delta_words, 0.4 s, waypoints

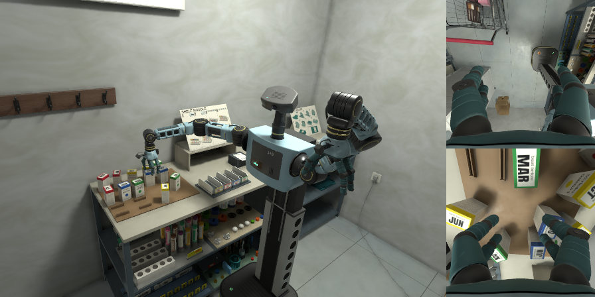R -385 813 1457, 0 100 0, -70 0 71, 67, tips 19 -41 131, 19 42 131, -19 41 131, -19 -42 131. L 330 388 702, 0 100 0, -61 0 79, 112, tips 19 66 131, 19 -66 131, -19 -66 131, -19 66 131. Base. Camera 969, 3 40 91, 100 -6 0

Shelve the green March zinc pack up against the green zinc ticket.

R right 1 away 1 tipaway 0 open 1t500500500i500500500m500500500r500499499 L right 1 up 1 away 1 tipaway 0 B570500500
